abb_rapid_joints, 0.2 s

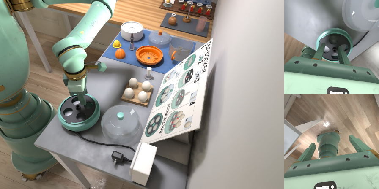R joints 106 38 -111 123 -118 88 -122, 385 -144 956, 0 0 -100, 0 -100 0, 110. L joints 105 55 -108 119 116 -93 146, 415 242 967, 0 0 -100, 81 -58 0, 42. Torso joints 336. Base. Camera 850 106 1517, -43 45 -78, 66 74 7
T_ROB_R: MoveAbsJ [106.0,38.4,-110.6,122.6,-117.6,87.6,-122.5], vmax, fine, tool0;
T_ROB_R: g_MoveTo 110.0;
T_ROB_L: MoveAbsJ [105.5,55.1,-108.3,119.4,116.5,-92.8,145.9], vmax, fine, tool0;
T_ROB_L: g_MoveTo 41.7;
Set_torso [336.3];
Set_base [0.0,0.0,0.0];

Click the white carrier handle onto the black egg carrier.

T_ROB_L: MoveAbsJ [105.8,62.8,-108.1,118.1,117.5,-94.9,137.8], vmax, fine, tool0;
Set_base [0.2,0.1,0.0];
